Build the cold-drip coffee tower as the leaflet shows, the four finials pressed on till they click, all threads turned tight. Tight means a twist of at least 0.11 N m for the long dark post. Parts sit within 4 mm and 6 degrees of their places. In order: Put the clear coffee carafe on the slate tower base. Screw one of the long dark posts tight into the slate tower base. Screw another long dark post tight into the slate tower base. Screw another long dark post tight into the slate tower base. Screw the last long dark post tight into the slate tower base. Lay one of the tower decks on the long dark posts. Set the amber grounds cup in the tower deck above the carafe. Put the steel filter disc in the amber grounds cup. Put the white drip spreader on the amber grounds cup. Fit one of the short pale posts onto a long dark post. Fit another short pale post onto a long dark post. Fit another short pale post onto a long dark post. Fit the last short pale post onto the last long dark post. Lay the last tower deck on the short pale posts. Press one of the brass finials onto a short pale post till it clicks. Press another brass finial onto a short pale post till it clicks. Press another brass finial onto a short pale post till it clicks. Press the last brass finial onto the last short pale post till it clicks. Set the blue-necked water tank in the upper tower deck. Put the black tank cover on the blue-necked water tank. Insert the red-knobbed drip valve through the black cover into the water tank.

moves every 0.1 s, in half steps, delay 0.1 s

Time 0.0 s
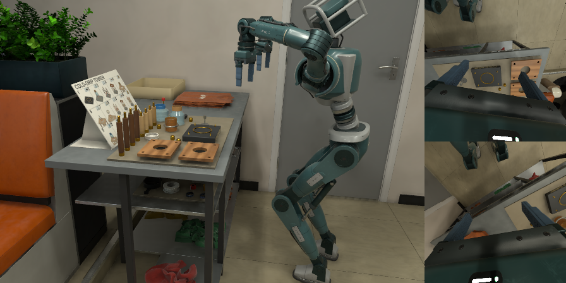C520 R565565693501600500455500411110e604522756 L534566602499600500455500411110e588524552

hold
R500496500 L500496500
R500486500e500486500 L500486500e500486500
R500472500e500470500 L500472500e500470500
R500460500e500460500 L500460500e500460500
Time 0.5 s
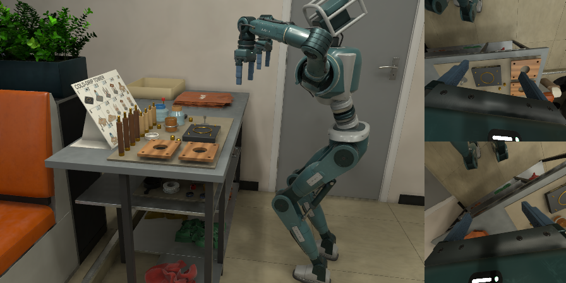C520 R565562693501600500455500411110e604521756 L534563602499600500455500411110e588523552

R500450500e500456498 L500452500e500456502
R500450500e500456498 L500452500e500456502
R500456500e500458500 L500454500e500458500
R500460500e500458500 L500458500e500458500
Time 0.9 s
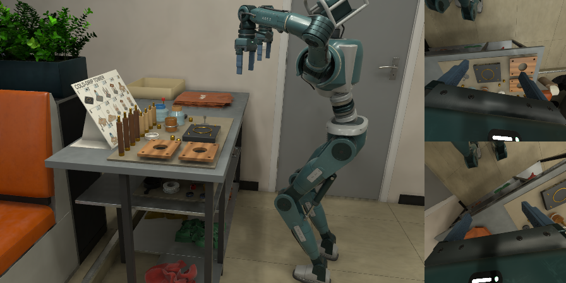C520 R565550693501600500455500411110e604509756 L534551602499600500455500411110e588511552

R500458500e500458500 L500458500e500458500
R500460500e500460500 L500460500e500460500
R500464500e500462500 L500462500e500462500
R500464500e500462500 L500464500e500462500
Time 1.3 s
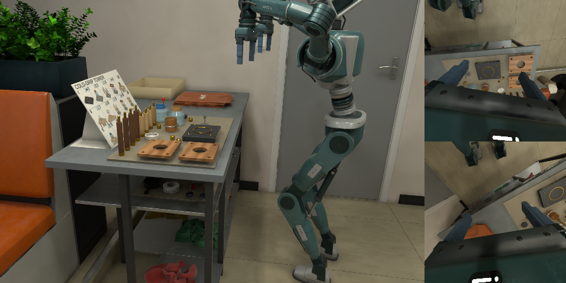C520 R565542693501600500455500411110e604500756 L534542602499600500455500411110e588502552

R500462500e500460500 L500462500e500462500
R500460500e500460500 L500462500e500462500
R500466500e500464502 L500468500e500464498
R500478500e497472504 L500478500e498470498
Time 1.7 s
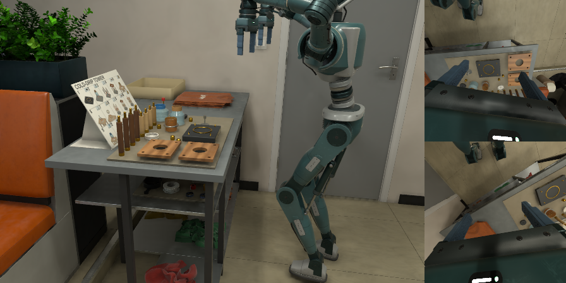C520 R565534693501600500455500411110e604494756 L534535602499600500455500411110e588495552

hold
R500500500
hold
hold
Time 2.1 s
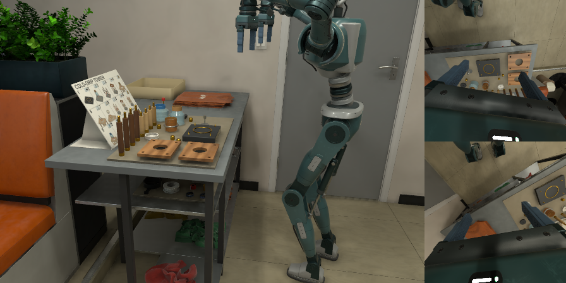C520 R565533693501600500455500411110e604490756 L534533602499600500455500411110e588492552

hold
hold
B501502501
B501504503
B502506505
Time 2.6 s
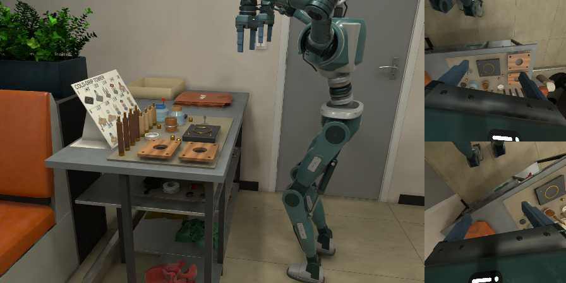C520 R564532692501600500455500411110e603490756 L534533602499600500455500411110e588492551

B503509507
B504512509
B505514510
B505516512
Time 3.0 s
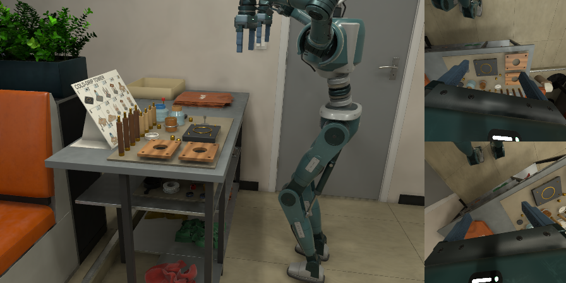C520 R561532688501600500457500410110e599490752 L532533597499600500457500410110e588492547

B506518513
B507520515
B508523517
B508525519
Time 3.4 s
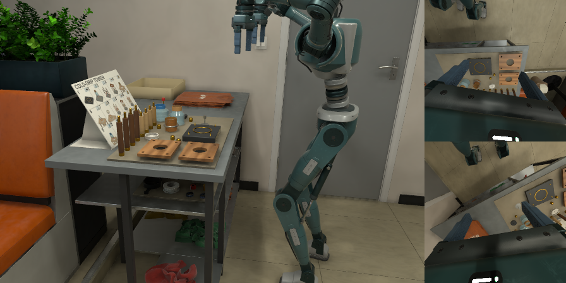C520 R554532679501600500460500408110e589490745 L529533587499600500460500408110e587492539

B508527520
B509528521
B510530522
B510532523
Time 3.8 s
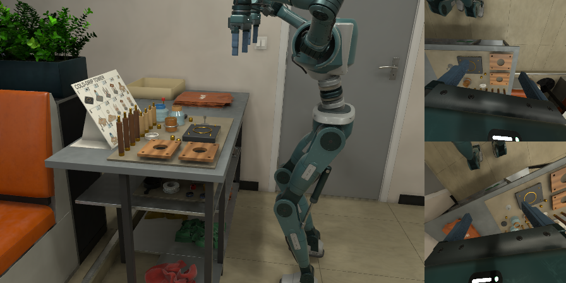C520 R545532664501600500466500406110e576490732 L526533570499600500466500406110e586492527

B510533524
B511534526
B511535527
B512537527
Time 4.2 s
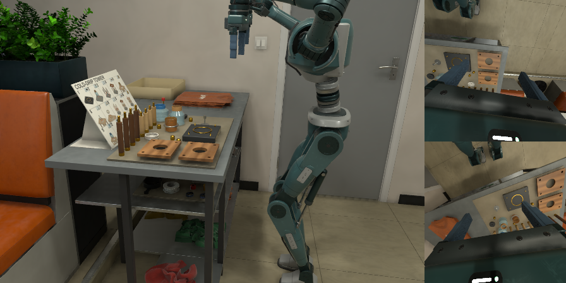C520 R534532645501600500473500404110e560490715 L522533550499600500473500404110e585492512

B512537527
B512538528
B512539529
B512539529
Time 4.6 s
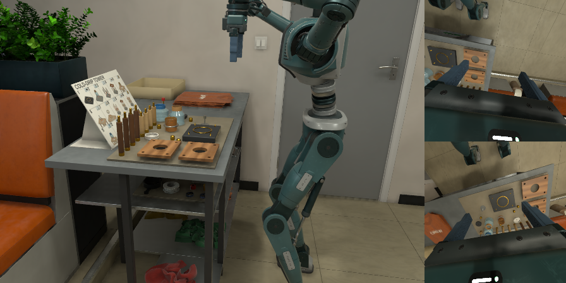C520 R523532620501600500483500401110e540490689 L520533525499600500483500402110e587492490

B513539530
B513539529
B512540529
B512540529
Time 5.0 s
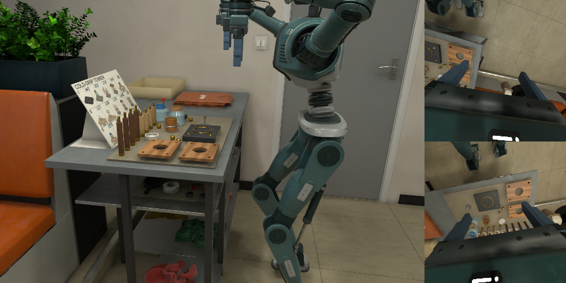C520 R515532599501600500491500400110e528490672 L520533503499600500491500400110e589492476

B512539529
B512539529
B512538528
B512537527
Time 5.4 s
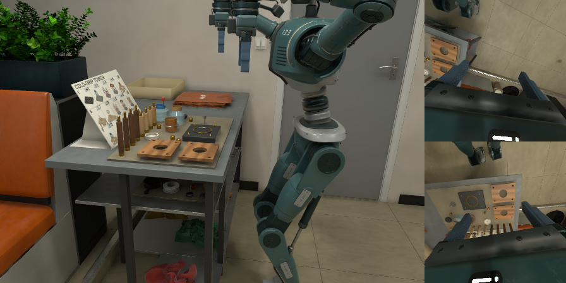C520 R509532573501600500500500400110e516490648 L523533479499600500500500400110e594492458

B512535527
B511534526
B510533525
B510533524
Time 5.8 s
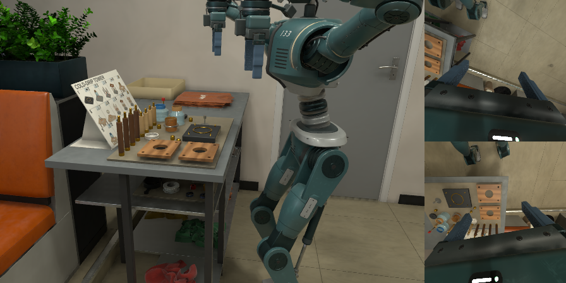C520 R505532548501600500509500400110e504490619 L527533455499600500509500400110e601492439

B510531523
B510529521
B509527520
B508525519
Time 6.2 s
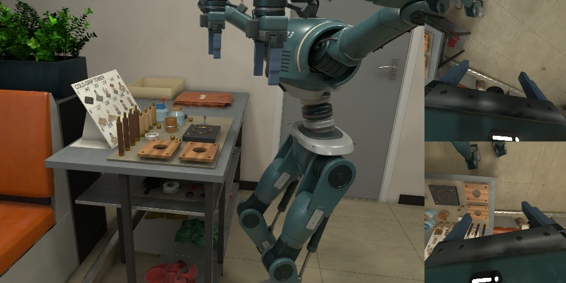C520 R504532530501600500515500401110e499490604 L532533438499600500515500401110e605492429

B507523518
B507521516
B507520514
B506518512
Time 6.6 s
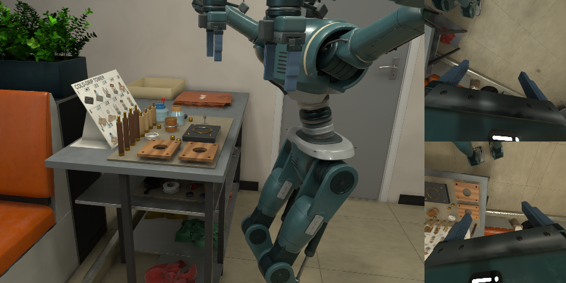C520 R504532514501600500521500402110e494490588 L537533425499600500521500402110e611492419

B505515511
B504512510
B503509508
B502507505
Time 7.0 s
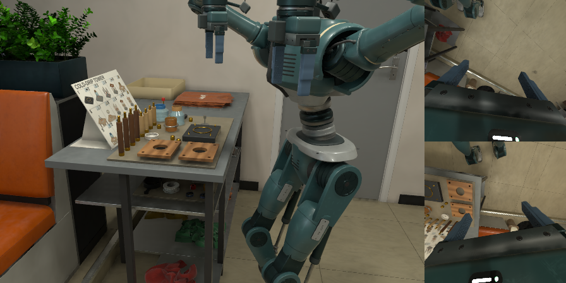C520 R504532504501600500524500403110e492490578 L540533416499600500524500403110e614492413

B502505503
B501503502
hold
hold
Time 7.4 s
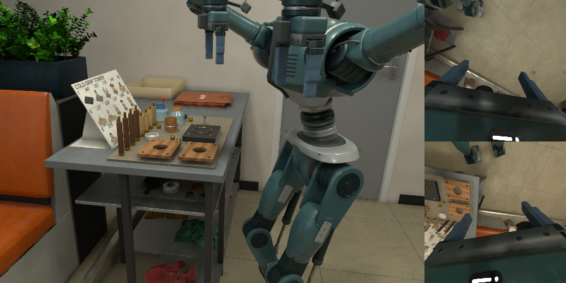C520 R504532500501600500525500403110e491490574 L541533413499600500525500403110e616492411

hold
hold
hold
E494500
E476502
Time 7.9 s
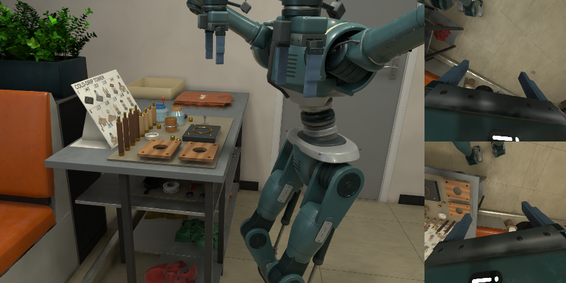C520 R504532501501600500525500403110e491490574 L541533413499600499525500403110e616492411

E449504
E418507
E389509
E365510
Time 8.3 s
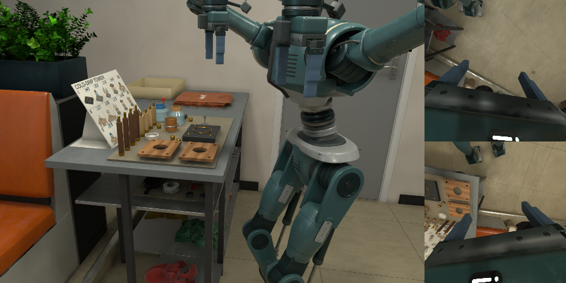C520 R504532501501600500525500403110e491490574 L541533413499600499525500403110e616492411

E349511
E341512
E342512
E351511
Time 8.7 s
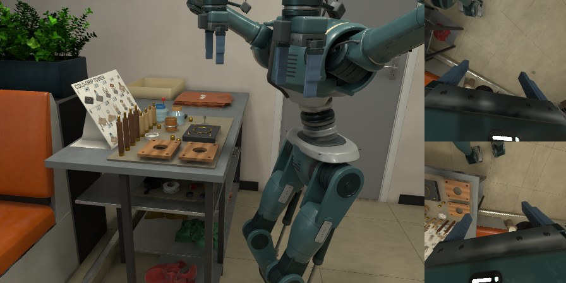C520 R504532501501600500525500403110e491490574 L541533413499600499525500403110e616492411

E369510
E392508
E422506
E454504
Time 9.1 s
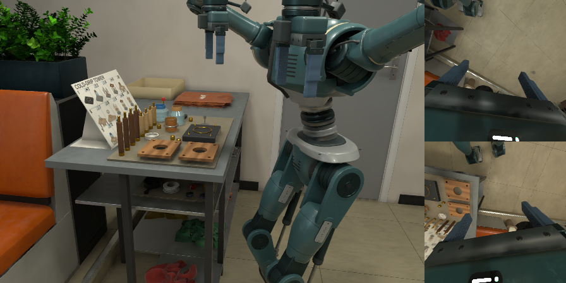C520 R504532501501600500525500403110e491490574 L541533413499600499525500403110e616492411

hold
hold
hold
hold
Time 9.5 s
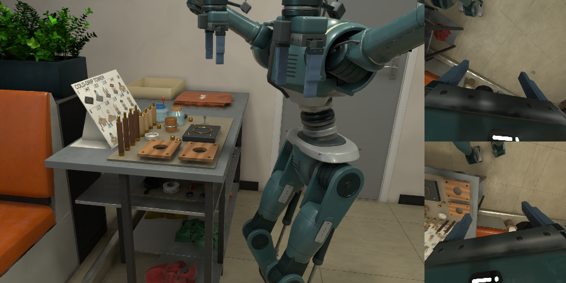C520 R504532501501600500525500403110e491490574 L541533413499600499525500403110e615492411

hold
hold
R492512529500512500500
R483524562500526500462
R477534590499536498500
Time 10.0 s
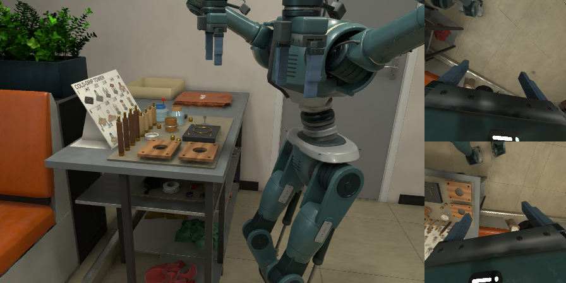C520 R503534505500600500519500402109e491491577 L541533412499600500525500403110e615492411

R474540605499542498500
R470544611500546500500e505522616
R472544609502548499500e515522616
R473542611502546499500e524530614
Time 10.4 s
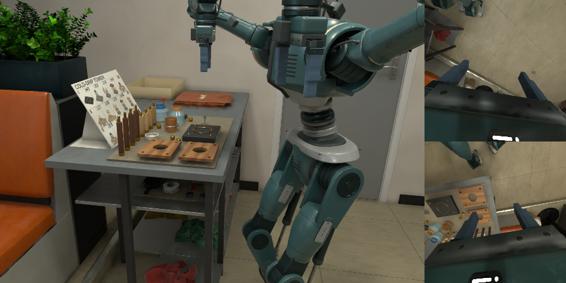C520 R496543528500600499486499401073e489495600 L541533413499600500525500403110e616492411

R472542612500546500500e533538612
R470544611500546500500e542540607
R470544611502546499500
R472542609502546499500
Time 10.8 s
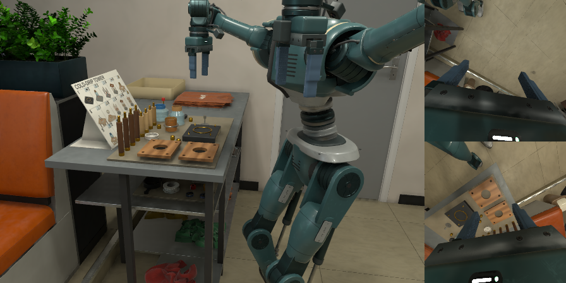C520 R489554556501600499448499415072e500506631 L541533413499600500525500403110e616491411

R472542609502546499500
R470544611502546499500
R470542611501546502500
R470542611501546502500
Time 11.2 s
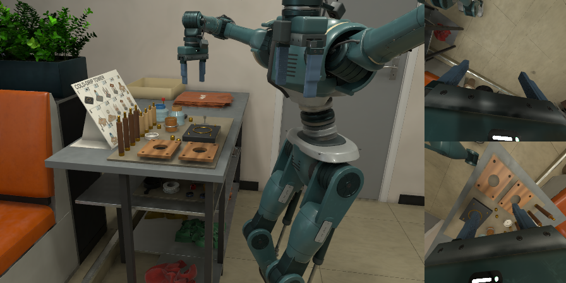C520 R483562577501600499424500435072e511515645 L541533413499600500525500403110e616492411

R470542611500546500500
R470544611500546500500
R470544611503546500500
R469542612503546500500
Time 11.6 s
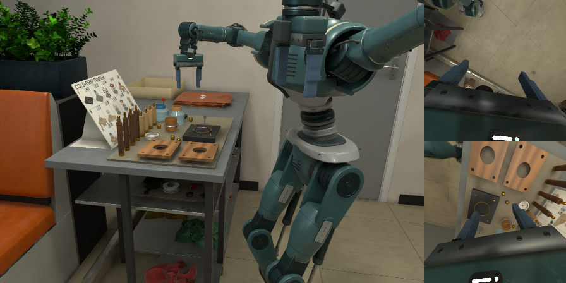C520 R477572602500600498406500466072e528524656 L541533413499600500525500403110e616492411

R469542609500546500500
R470544611500546500500
R470542611501546502500
R469542609501546502500
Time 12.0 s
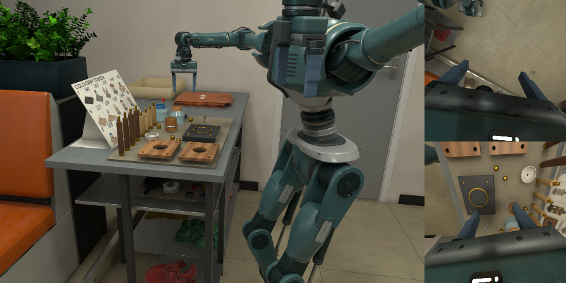C520 R470582627500600498400500501072e538527660 L541533413499600499525500403110e616491411

R469542609500546500500e503506500
R469542609500546500500e493506498
R469542609501546502500
R468544607503544500500
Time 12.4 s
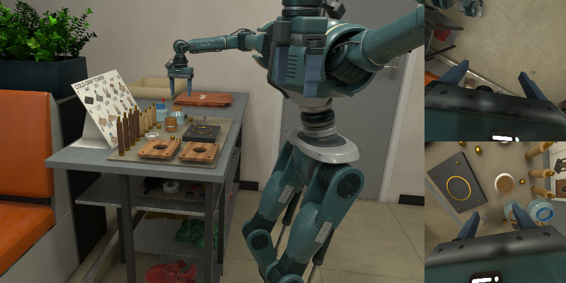C520 R464591651500600498407501536072e539528660 L541533413499600499525500403110e615492411

R472544599503542500500
R476542573501532502500
R484538544501518502500e470496491
R491522520501508502500e482496494
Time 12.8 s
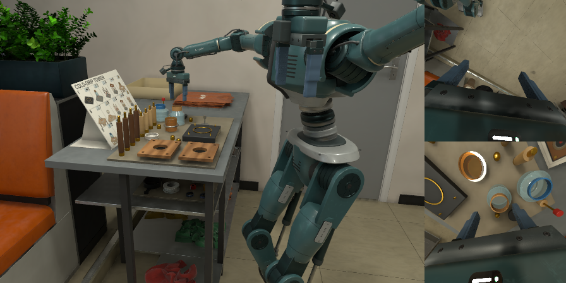C520 R459601670500600499420501560072e532528658 L541533413499600499525500403110e615492411

R495506504e494498499
Re501500502
hold
hold
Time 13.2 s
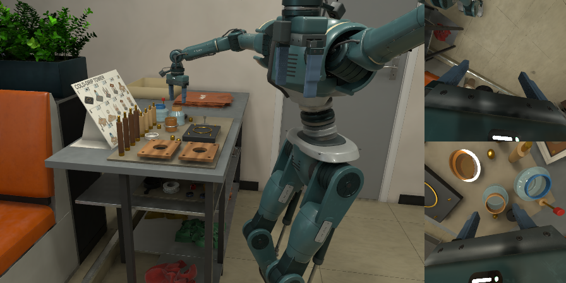C520 R458603672499600499421500562072e530528657 L541533413499600499525500403110e616491411

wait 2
R498528497
R493554495502500499500
R495552497
R496534498
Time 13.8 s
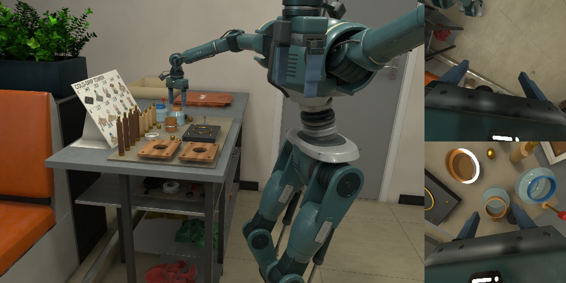C520 R457609671500600500421500562072e527529656 L541533413499600499525500403110e616491411

R500518500
hold
hold
R500500500500500500460
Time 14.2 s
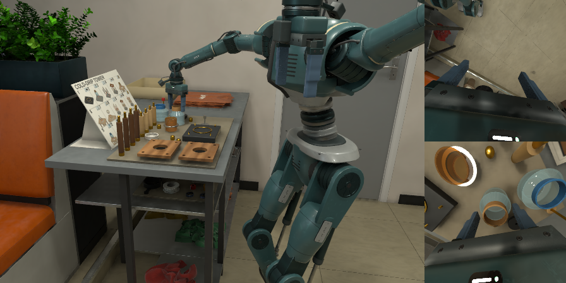C520 R457614671500600500421500562072e525530655 L541533413499600499525500403110e616491411

R500500500500500500460
R500500500500500500460
R500500500500500500460
R500500500500500500460
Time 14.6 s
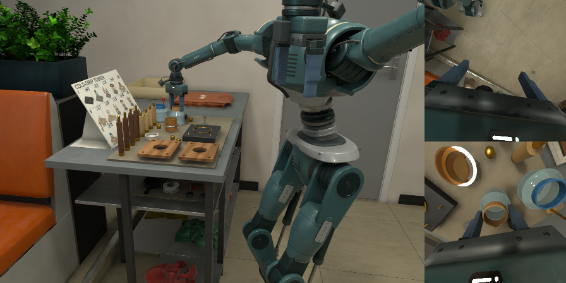C520 R457614671500600500421500562050e525530655 L541533413499600499525500403110e616491411

R500500500500500500490
R500500500500500500490
R500500500500500500490
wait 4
R502470499
R505440493
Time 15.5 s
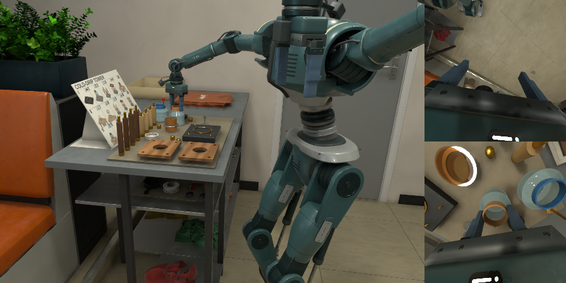C520 R457613671500600500421500562049e526529656 L541533413499600499525500403110e616491411

R517424476
R532424454
R549448430
R561478413
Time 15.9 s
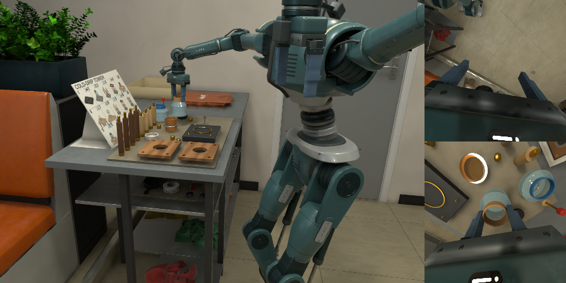C520 R461599666499600500421499562049e535528659 L541533413499600499525500403110e616491411

R568496405
R571504403e555506508
R571506403e545508505
R568506405e532506502
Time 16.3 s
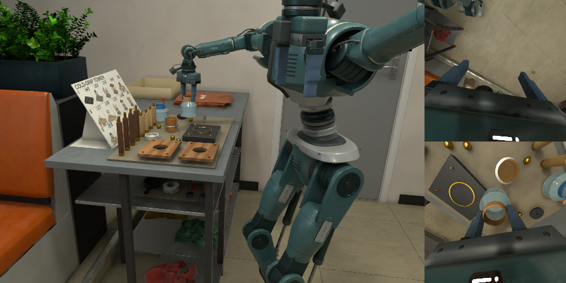C520 R475596646499600501421499562049e549528662 L541533413499600499525500403110e615491411

R559514417
R549522433
R532532457
R518536478
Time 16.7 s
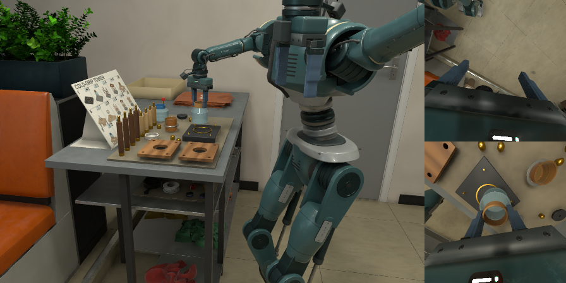C520 R488599628499600501421499562049e554529663 L541533413499600499525500403110e616491411

R507522489
R502506496499500498500
hold
hold
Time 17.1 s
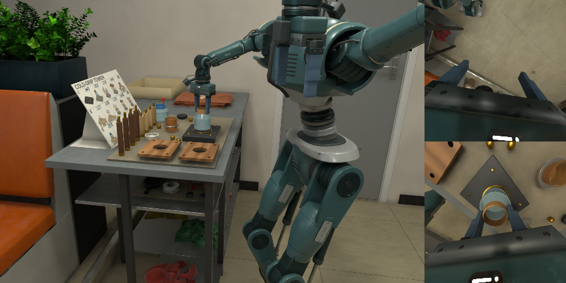C520 R491604625500600500422500562049e553528663 L541533413499600499525500403110e616491411

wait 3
R500502503
R499504506
R499506506500500503500
R498506501
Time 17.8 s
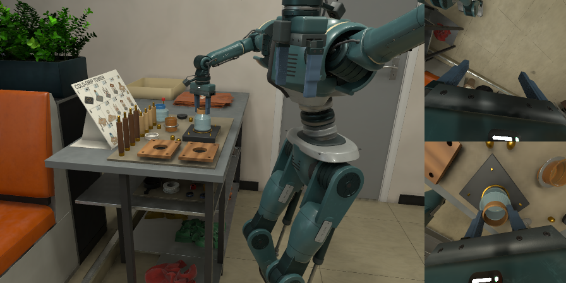C520 R490604626500600500422500562049e553528663 L541533413499600499525500403110e616491411

R500508500500500500500
R500510500
R500510500
R500508500
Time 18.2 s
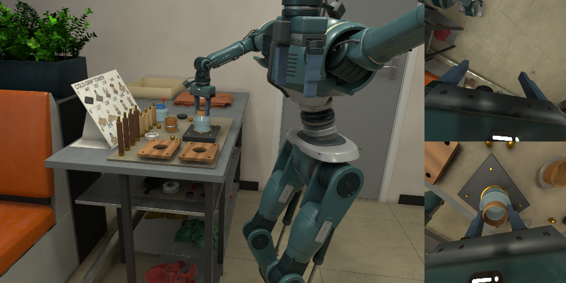C520 R490606626500600500422500562049e553528663 L541533413499600499525500403110e616491411

R500500500
hold
hold
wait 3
R500500500500500500515
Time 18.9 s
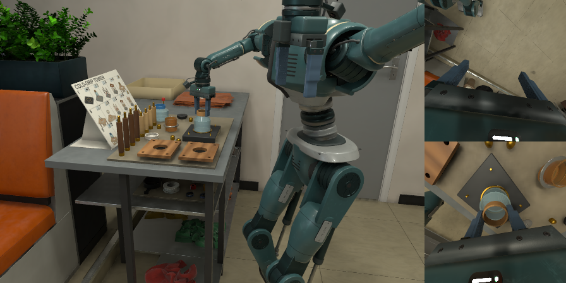C520 R490607626500600500422500562049e553528663 L541533413499600499525500403110e616491411

hold
hold
hold
hold
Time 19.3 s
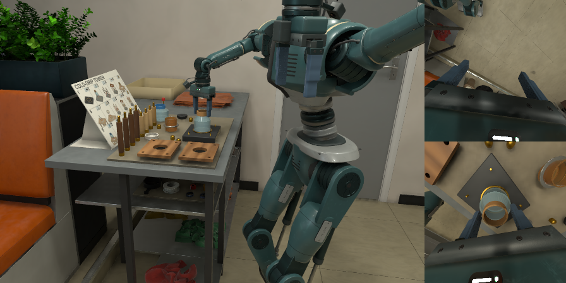C520 R490607626500600500422500562064e553528663 L541533413499600499525500403110e616491411

hold
R497468500
R485436497
R453432489
R419442478500500500478
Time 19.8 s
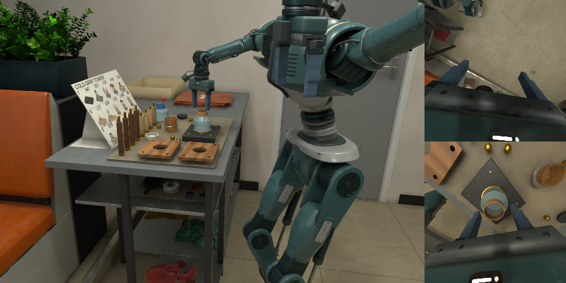C520 R488598625499600500422500562064e554528663 L541533413499600499525500403110e616491411

R394460472
R382476471
R380484468502500499500
R380486468e389486448 Le500500500
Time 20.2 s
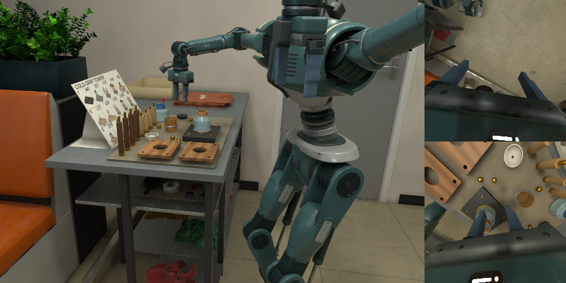C520 R464590619500600500422500562042e533527658 L541533413499600499525500403110e616491411

R378486469
R379486471
R382490471
R389494473
